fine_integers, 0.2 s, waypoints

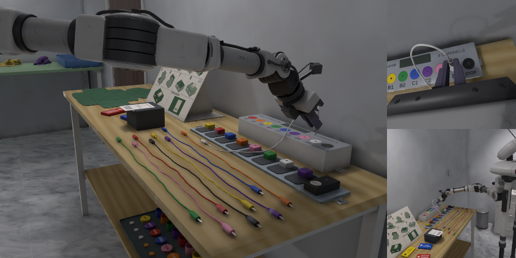R 1038 16 114, 68 20 -70, 28 -96 0, 11. Base. Camera 536 -773 368, 20 93 -30, 98 -21 0
103779,1582,11397,-27721,-4024,-11637,1055,0,0,0

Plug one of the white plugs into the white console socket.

103782,1582,10700,-27786,-4128,-11577,0,57,12,0
